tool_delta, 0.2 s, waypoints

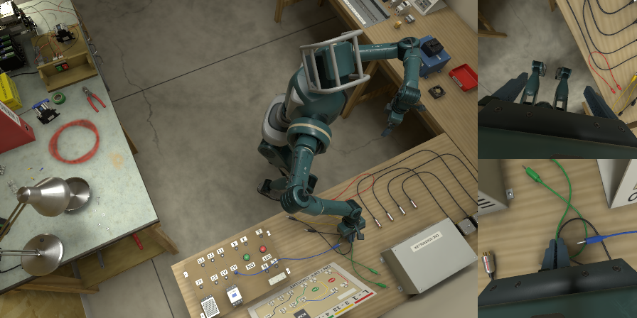R 506 1506 266, 20 89 -42, -90 0 -43, 3. L 653 1283 726, 0 100 0, -34 0 -94, 110. Base. Camera 1532, 1 92 40, 100 -1 0

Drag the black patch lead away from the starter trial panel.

R497495505500500500523 L500500500 B500500500
